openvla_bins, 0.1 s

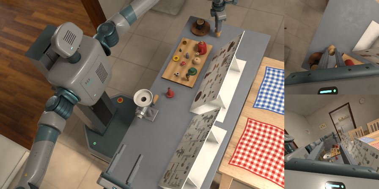R -41 231 1141, 45 -82 34, 83 53 17, 70. L 461 -407 1741, 20 47 86, 15 85 -50, 26. Base. Camera 2275, -19 -46 -86

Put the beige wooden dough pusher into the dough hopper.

128 128 128 128 128 128 139 123 134 116 126 131 129 1 128 128 128
